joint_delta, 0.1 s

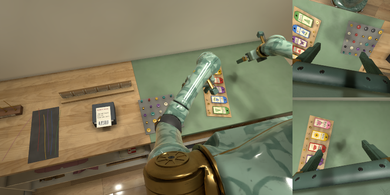R joints 60 49 -80 65 72 -55 31, 584 -429 211, 46 -11 -88, 14 -97 20, 110. L joints 36 -9 -44 79 73 -141 103, 410 -33 237, 0 0 -100, 0 100 0, 110. Torso joints 533. Base. Camera 16 305 964, 49 -13 -86, -21 -98 2

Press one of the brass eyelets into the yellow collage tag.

R516422502455578426453500 L500500500501500500500500
